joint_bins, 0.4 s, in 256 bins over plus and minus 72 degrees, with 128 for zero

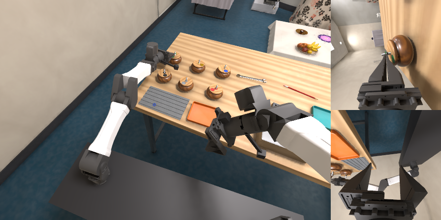R joints 33 -5 113 49 57 -34, 276 -71 981, -2 64 -77, -96 20 19, 75. L joints -1 80 30 -6 77 87, 813 228 916, 94 -22 -24, -24 4 -97, 1. Camera 22 22 1495, 54 18 -83, 31 -95 0

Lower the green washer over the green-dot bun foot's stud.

128 128 128 128 128 128 255 128 132 125 127 128 128 0
